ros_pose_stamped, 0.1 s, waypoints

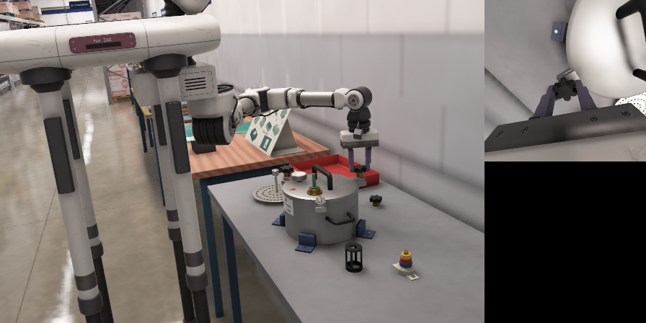R 698 3 183, 0 0 -100, -95 33 0, 39. Base. Camera -26 -1242 660, 25 92 -29, 95 -29 -9
pose: {position: {x: 0.6977, y: 0.0026, z: 0.1827}, orientation: {x: -0.581, y: 0.814, z: 0.000, w: 0.001}}
gripper: {position: 0.0386}
base: {forward: 0.0000, left: 0.0000, turn_left: 0.000}

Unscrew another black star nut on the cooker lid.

pose: {position: {x: 0.6981, y: 0.0045, z: 0.1827}, orientation: {x: -0.688, y: 0.725, z: 0.000, w: 0.001}}
gripper: {position: 0.0005}
base: {forward: 0.0001, left: 0.0000, turn_left: 0.000}
